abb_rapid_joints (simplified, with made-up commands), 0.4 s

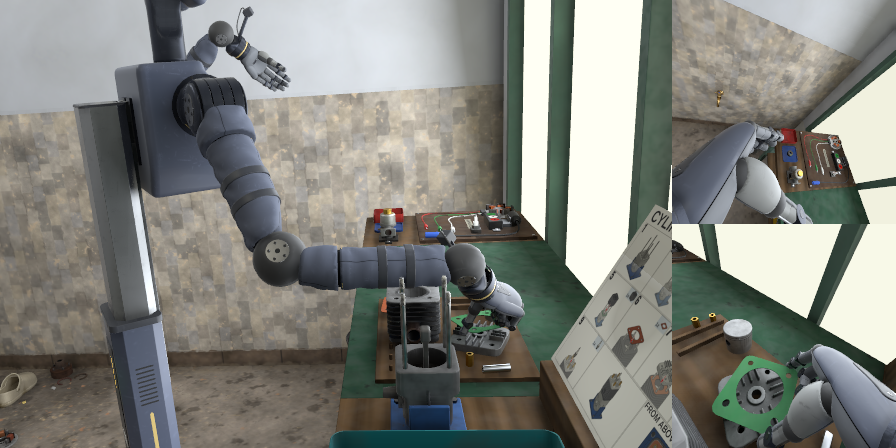R joints 0 39 22 71 71 -60 -18, 475 -528 65, 9 41 -91, 98 -21 0, 63, tips 15 -6 124, 15 100 125, 6 44 69, -10 40 61, -21 40 55. L joints 41 80 1 125 73 -91 122, 479 371 554, 64 -54 -54, -44 -84 32, 96, tips 15 12 123, 21 -106 124, 4 -106 125, -13 -107 122, -28 -104 102. Torso joints 862. Base. Camera -273 -1347 576, 45 86 -26, 88 -48 -7
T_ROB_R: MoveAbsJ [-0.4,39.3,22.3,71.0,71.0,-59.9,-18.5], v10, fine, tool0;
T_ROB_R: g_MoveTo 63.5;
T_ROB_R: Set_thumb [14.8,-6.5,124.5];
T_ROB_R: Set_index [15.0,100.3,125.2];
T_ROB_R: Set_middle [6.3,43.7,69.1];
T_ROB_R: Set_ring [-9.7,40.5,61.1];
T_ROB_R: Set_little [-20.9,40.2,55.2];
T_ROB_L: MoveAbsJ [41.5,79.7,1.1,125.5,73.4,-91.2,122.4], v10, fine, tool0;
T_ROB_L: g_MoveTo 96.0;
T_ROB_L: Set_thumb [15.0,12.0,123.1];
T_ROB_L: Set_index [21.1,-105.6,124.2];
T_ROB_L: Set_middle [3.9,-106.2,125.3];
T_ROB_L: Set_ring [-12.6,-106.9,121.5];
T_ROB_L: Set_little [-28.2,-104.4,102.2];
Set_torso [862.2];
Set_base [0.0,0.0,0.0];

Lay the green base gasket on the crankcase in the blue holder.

T_ROB_R: MoveAbsJ [-8.8,42.6,31.2,86.4,65.6,-62.7,2.6], v300, fine, tool0;
T_ROB_R: g_MoveTo 48.6;
T_ROB_R: Set_thumb [14.9,7.3,126.4];
T_ROB_R: Set_index [15.2,87.4,127.5];
T_ROB_R: Set_middle [6.4,43.8,64.7];
T_ROB_R: Set_ring [-9.7,41.0,57.7];
T_ROB_R: Set_little [-21.2,41.0,52.2];
T_ROB_L: MoveAbsJ [41.2,79.8,1.4,125.5,73.5,-91.1,122.4], v10, fine, tool0;
